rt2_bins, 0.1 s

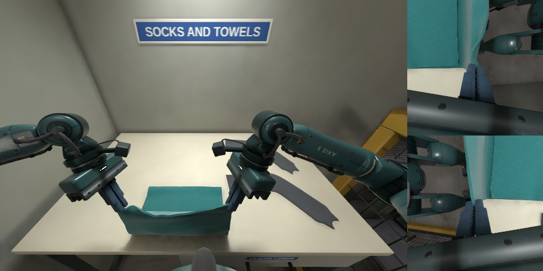R 304 -70 992, -25 31 -92, 96 23 -18, 4. L 301 208 991, -24 -32 -92, -96 20 18, 3. Base. Head 0 34. Camera 118 0 1322, 83 0 -56, 0 -100 0

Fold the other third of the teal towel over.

0 143 129 118 132 123 122 242 144 129 118 124 122 132 244 128 128 128 128 128
